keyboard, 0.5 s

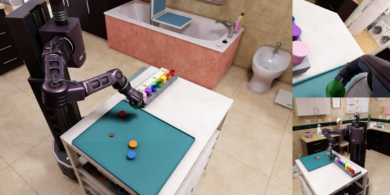R -36 739 757, 0 100 0, 99 0 -12, 30, tips 13 14 105, 20 57 105, 5 57 105, -8 34 52, -17 33 47. Base. Camera 823, 1 67 74, 100 -1 0

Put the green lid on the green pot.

> d57 r15 w100 q2 x15 thumb 0 1 0 ring 0 0 -1 little -1 0 -1
